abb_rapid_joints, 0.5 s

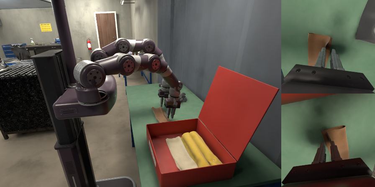R joints -29 84 1 52 6 49 -64, 491 71 50, -15 1 -99, -99 1 15, 20. L joints 6 68 14 73 -1 33 -95, 487 238 50, -14 0 -99, 99 -1 -14, 20. Torso joints 882. Base. Camera 195 -830 631, 10 91 -40, 99 -13 -4
T_ROB_R: MoveAbsJ [-29.2,84.3,1.0,52.4,5.8,49.5,-64.3], vmax, fine, tool0;
T_ROB_R: g_MoveTo 19.5;
T_ROB_L: MoveAbsJ [6.1,68.1,13.8,72.7,-1.5,33.0,-95.2], vmax, fine, tool0;
T_ROB_L: g_MoveTo 19.6;
Set_torso [881.8];
Set_base [0.0,0.0,0.0];

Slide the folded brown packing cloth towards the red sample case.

T_ROB_R: MoveAbsJ [-29.5,82.7,1.7,53.8,4.5,47.3,-61.5], vmax, fine, tool0;
T_ROB_L: MoveAbsJ [6.1,67.0,14.3,73.6,-1.2,31.1,-93.7], vmax, fine, tool0;
Set_base [0.0,0.1,0.0];
